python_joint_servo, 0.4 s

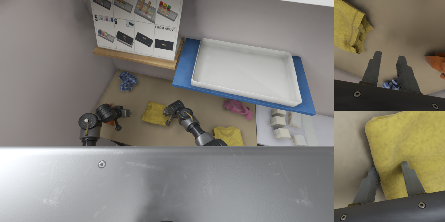R joints 13 -7 -26 64 -8 -65 46, 479 -19 779, 17 17 -97, 18 96 20, 39. L joints -2 8 9 101 -58 -65 50, 457 256 875, 41 -17 -89, 7 99 -16, 26. Torso joints 942. Base. Head 0 64. Camera 112 0 1617, 44 0 -90, 0 -100 0
right.servo_j([0.231, -0.128, -0.455, 1.115, -0.140, -1.142, 0.802])
right.gripper.move(0.039)
left.servo_j([-0.030, 0.135, 0.157, 1.756, -1.004, -1.139, 0.873])
left.gripper.move(0.026)
torso.move(0.942)
base.move(0.000, 0.000, 0.000)
head.move(0.001, 1.116)

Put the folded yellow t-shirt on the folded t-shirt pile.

right.servo_j([0.238, -0.132, -0.460, 1.099, -0.136, -1.133, 0.803])
right.gripper.move(0.033)
left.servo_j([-0.029, 0.135, 0.157, 1.755, -1.005, -1.138, 0.873])
head.move(0.001, 1.115)
